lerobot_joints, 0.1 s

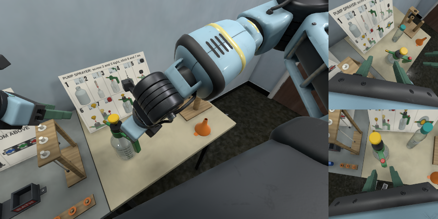R joints 130 30 -110 131 -110 64 78, 405 -56 1023, 40 21 -89, 49 -87 1, 36. L joints 143 46 -124 117 94 -36 -158, 508 130 1089, 41 -47 -78, -74 -67 2, 58. Torso joints 467. Base. Head -24 47. Camera 146 -33 1384, 62 -28 -74, -41 -91 0
{"right_j1.pos": 129.8, "right_j2.pos": 29.8, "right_j3.pos": -110.4, "right_j4.pos": 131.2, "right_j5.pos": -109.9, "right_j6.pos": 63.8, "right_j7.pos": 78.4, "right_grip.pos": 32, "left_j1.pos": 143.0, "left_j2.pos": 46.3, "left_j3.pos": -124.2, "left_j4.pos": 117.3, "left_j5.pos": 94.2, "left_j6.pos": -35.6, "left_j7.pos": -157.8, "left_grip.pos": 53, "t1.pos": 466.6, "forward.pos": 0.0, "left.pos": 0.0, "turn_left.pos": 0.0, "pan.pos": -24.2, "tilt.pos": 47.5}

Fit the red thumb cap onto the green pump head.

{"right_j1.pos": 133.2, "right_j2.pos": 32.3, "right_j3.pos": -108.6, "right_j4.pos": 135.3, "right_j5.pos": -105.9, "right_j6.pos": 65.4, "right_j7.pos": 78.7, "right_grip.pos": 32, "left_j1.pos": 143.1, "left_j2.pos": 46.3, "left_j3.pos": -124.2, "left_j4.pos": 117.3, "left_j5.pos": 94.3, "left_j6.pos": -35.6, "left_j7.pos": -157.9, "left_grip.pos": 53, "t1.pos": 466.3, "forward.pos": 0.0, "left.pos": 0.0, "turn_left.pos": 0.0, "pan.pos": -24.1, "tilt.pos": 47.5}
